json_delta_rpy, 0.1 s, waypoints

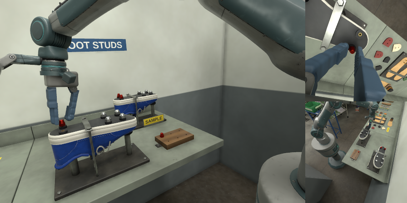R 623 352 201, -1 13 -99, -4 99 13, 21. Camera 88 420 353, 74 -63 -25, -66 -75 -7

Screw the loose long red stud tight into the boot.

{"arm": {"position": {"x": -6.7, "y": -3.2, "z": -0.6}, "rotation": {"roll": 0.3, "pitch": 0.3, "yaw": 43.8}}}
